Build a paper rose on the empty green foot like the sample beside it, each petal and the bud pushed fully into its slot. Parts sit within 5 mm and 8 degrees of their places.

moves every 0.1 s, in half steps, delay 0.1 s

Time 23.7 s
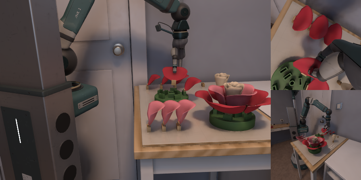C517 R536558503480580443526560575000t515536623i520548624m504550624e465462487

R507512497500514500500
R502518500
R500518500
R500516500
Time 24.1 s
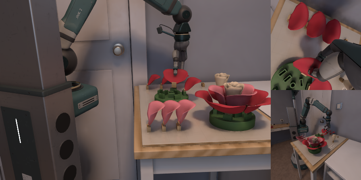C517 R537561503476580445532560573000t515536623i520548624m504550624e467463487

R498516502
R497522504
R497526504
R497524504
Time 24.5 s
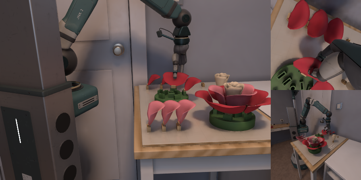C517 R537565503476580445532560573000t515536623i520548624m504549623e468463488

R497516504
hold
hold
R500502498
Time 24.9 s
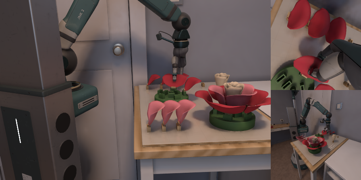C517 R536567504476580445532560573000t515535623i520547624m504549623e469464489

Rt501506498i500497499
R500498498t500502500i500499500
R500496500t500499500i500501500m500501500
R500496502t500497500i500503500m500504500
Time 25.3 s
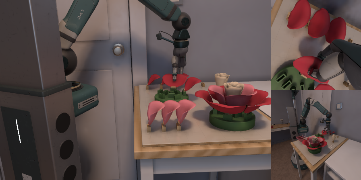C517 R536567504476580445532560573000t515534624i520548625m504548623e469464488

R501498506t500496500i500507501m500506501
R505494511t500488500i500518501m500514501
R508488517t500492501m500515502
R510484526t500497500
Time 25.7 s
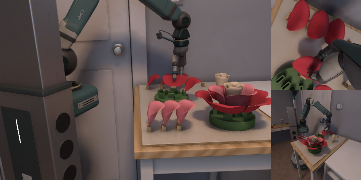C517 R537566505476580445532560573017t515527624i520559625m504558624e469464489

R515480537500502500500i501505500m500506501
R526478544500516500500
R536478548500532500500
R544484549500552500500
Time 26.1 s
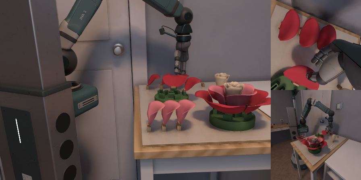C517 R541562513472580447537560571026t515526624i521567625m504567625e471466491

R547490549500566500500
R548498547500574500500
R544504543500574500500
R540508542500574498500
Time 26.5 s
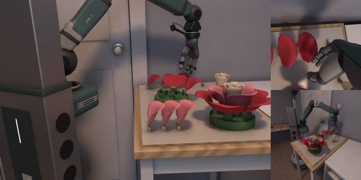C517 R550560524450579465565561546026t515526624i521567625m504567625e479472496

R538514542500570498500
R533522539500562500500
R527530534500552500500
R515534524500536498500
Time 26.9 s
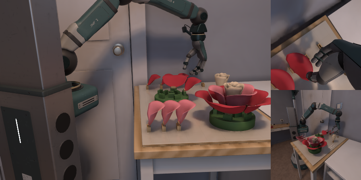C517 R557564533440579491579561511026t515526624i521567625m504567625e486479499

R504532513500522498500
R499522504
hold
hold
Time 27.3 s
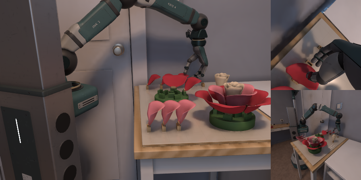C517 R558569536440580500580560500026t515526624i521567625m504567625e488482501

hold
R488504500t500504500i500496500m500495500
R478508501500502500500
R472512500i500496500
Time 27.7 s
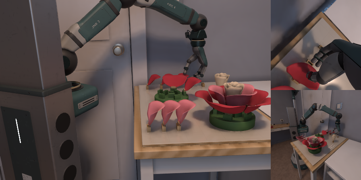C517 R557570536440580500580560500023t515528624i521565625m504565625e488482501

R474514498t500503500i500495500m500495500
R480512499t500503500m500495500
R484510502i500495500m500495500
R490506501t500503500i500495500m500495500
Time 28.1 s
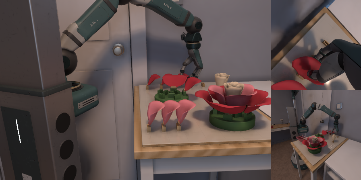C517 R552572536440580500580560500013t515531624i521560625m504559625e485479500

Rt500503500i500495500m500495500
Rt500503500i500495500m500495500
Rt500503500i500495500m500495500
Rt500504501i500495500
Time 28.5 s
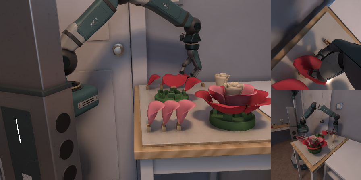C517 R551573536440580500580560500004t515534624i521554626m504553625e484478500

Rt500501500i500498499m500500499
Rt501506498i499497498m500500499
Rt501510496i499495497m501499499
R504492501t501511496
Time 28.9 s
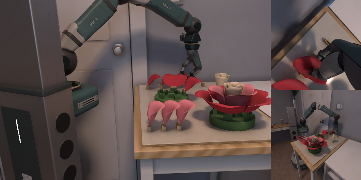C517 R551573536440580500580560500001t515535624i521552625m504551624e484478500

R508480501i500495499m500497499
R512468502i500496499
R514460498
R514448490500506498500
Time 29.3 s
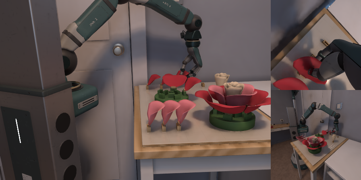C517 R552569536440580500580560500000t515536624i521550625m504549624e484478500

R509438477500512500500
R501430452500524500500
R492432426500534500500
R483442407500544500500
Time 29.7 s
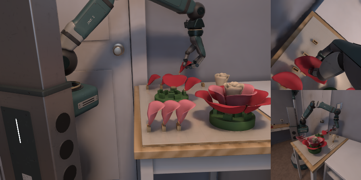C517 R553556529440580508579560490000t515537623i521550625m504549624e481474496

R477456396500550500500
R473472391500556502500
R472480389500560502500m501497499
R470488389500562500500
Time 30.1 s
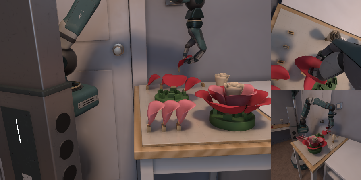C517 R549548509447580529570560462000t515537623i521550625m504549624e471465486

R468494388500562500500
R466504388500558502500
R465510390500556502500
R467518394500552500500
